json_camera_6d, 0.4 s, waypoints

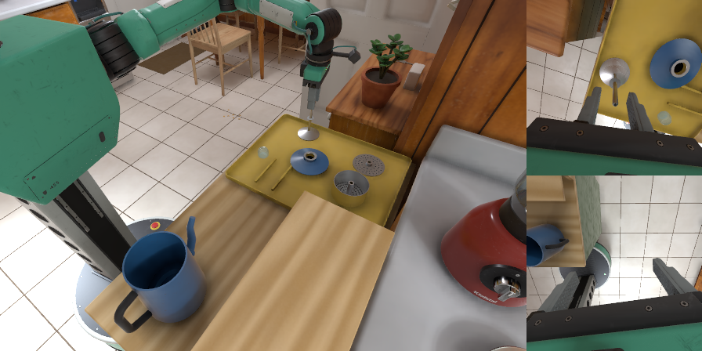R -315 197 173, 2 67 74, -40 68 -61, 110. L 151 -224 834, 2 68 74, -40 68 -61, 38. Base. Camera 1459, -2 -67 -74
{"right": {"position": [-0.315, 0.197, 0.173], "rotation": [0.918, 0.282, -0.279, -0.396, 0.683, -0.613], "gripper": 0.110}, "left": {"position": [0.151, -0.224, 0.834], "rotation": [0.918, 0.277, -0.284, -0.396, 0.682, -0.615], "gripper": 0.038}, "base": [0.000, 0.000, 0.000]}

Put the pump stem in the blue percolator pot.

{"right": {"position": [-0.315, 0.197, 0.173], "rotation": [0.918, 0.282, -0.279, -0.396, 0.684, -0.613], "gripper": 0.110}, "left": {"position": [0.151, -0.220, 0.838], "rotation": [0.918, 0.274, -0.286, -0.396, 0.683, -0.614], "gripper": 0.038}, "base": [0.000, 0.000, 0.000]}
